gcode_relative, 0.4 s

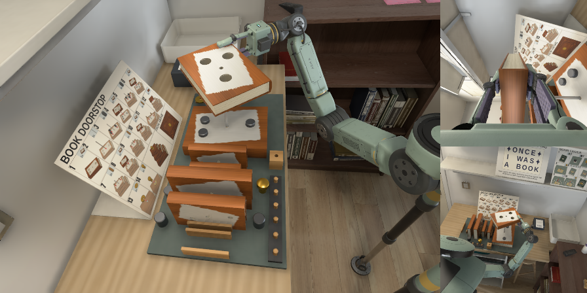R 808 -125 1135, 59 81 -2, 1 -4 -100, 40. Base. Camera 424 522 1570, 37 -53 -76, -88 -47 -10

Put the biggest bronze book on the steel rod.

G91 G1 X-0.1 Y0.0 Z-0.8 A1.5 B0.3 C0.0 S30.0
